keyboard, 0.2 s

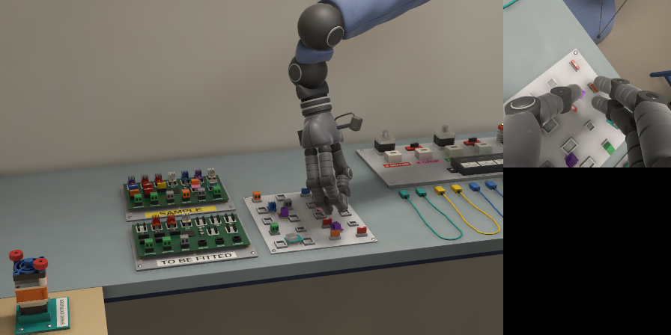R 163 704 1496, 22 91 -36, -50 -22 -84, 14, tips 0 -19 176, 15 18 178, -15 18 178. Base. Camera 774, 0 39 92, 100 1 0

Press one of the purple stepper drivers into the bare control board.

> d3 f6 s1 e2 x1
